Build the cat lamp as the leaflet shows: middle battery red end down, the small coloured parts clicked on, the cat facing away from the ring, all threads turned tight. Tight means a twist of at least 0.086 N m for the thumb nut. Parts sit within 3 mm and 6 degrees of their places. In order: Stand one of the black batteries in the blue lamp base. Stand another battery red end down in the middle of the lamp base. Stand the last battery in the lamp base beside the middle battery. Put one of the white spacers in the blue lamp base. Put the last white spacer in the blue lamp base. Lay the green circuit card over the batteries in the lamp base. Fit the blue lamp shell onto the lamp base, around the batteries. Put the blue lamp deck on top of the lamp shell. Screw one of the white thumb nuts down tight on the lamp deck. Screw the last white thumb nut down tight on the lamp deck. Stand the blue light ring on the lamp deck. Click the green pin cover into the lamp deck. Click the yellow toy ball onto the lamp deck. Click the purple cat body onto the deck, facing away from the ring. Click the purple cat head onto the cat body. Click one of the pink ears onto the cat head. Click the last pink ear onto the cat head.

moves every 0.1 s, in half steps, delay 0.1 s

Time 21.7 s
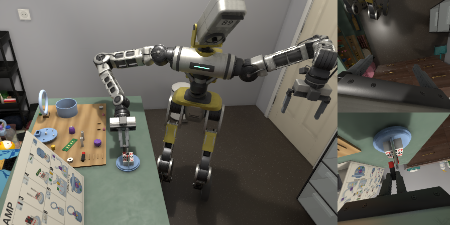C534 R467675441519546413598500522013e423630550 L632619441500600500598500479110e663572505

R510502501485502495500e530580535
R516508502481502496500e547600543
R512512504479502497500e556596542
R504514502487502499500e540562529
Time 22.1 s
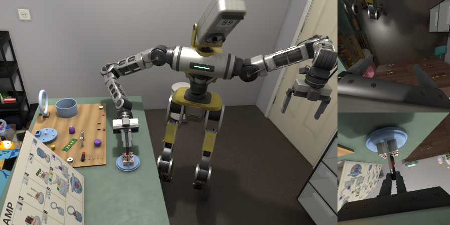C534 R470676441520534408598500521013e430647557 L632619441500600500598500479110e664572505

R500514500
hold
hold
hold
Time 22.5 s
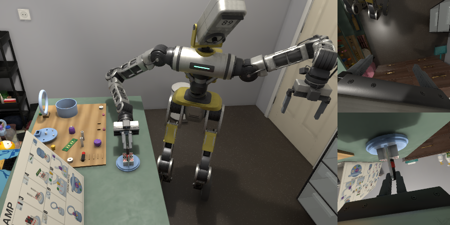C534 R470678442520531407598500521013e436655561 L632619441500600500598500479110e663572505

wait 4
R501504502
R501508502
R500512500e513516506
R500514500498500501500
